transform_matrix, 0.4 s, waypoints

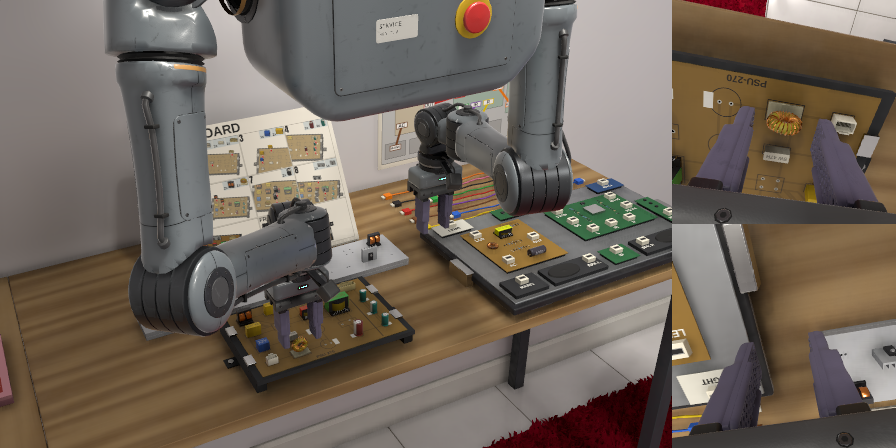R 346 -308 86, 0 0 -100, 0 100 0, 39. L 182 55 55, 1 0 -100, 0 100 0, 46. Base. Camera -787 451 840, 79 -38 -49, -45 -89 -2
right matrix: -1.000 -0.001 -0.001 0.346 -0.001 1.000 0.003 -0.308 0.001 0.003 -1.000 0.086; gripper: 0.039
left matrix: -1.000 0.003 0.008 0.182 0.003 1.000 -0.004 0.055 -0.008 -0.004 -1.000 0.055; gripper: 0.046
base: 0.000 0.000 0.000

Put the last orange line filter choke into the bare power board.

right matrix: -1.000 0.000 0.001 0.413 0.000 1.000 0.003 -0.263 -0.001 0.003 -1.000 0.063
left matrix: -1.000 0.003 0.008 0.211 0.003 1.000 -0.004 0.105 -0.008 -0.004 -1.000 0.091
